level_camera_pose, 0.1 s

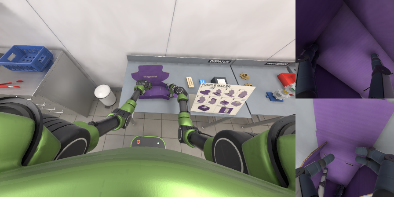R 204 886 514, -22 94 24, 30 30 -91, 45, tips 0 -32 129, 12 30 131, -12 31 131. L -12 899 530, -8 99 7, 76 1 65, 126, tips 0 77 145, 12 -73 146, -12 -74 147. Base. Camera 916, 0 90 44, 100 0 0
R551722379478594524530530409045t500500500i500500500m500500500 L497725383492599507576501565126t500500500i500500500m500500500 B500500500

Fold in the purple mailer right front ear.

R551722379478594525529530409045i500499500m500499500 L493726380492599508576501565121t500497501m500517505
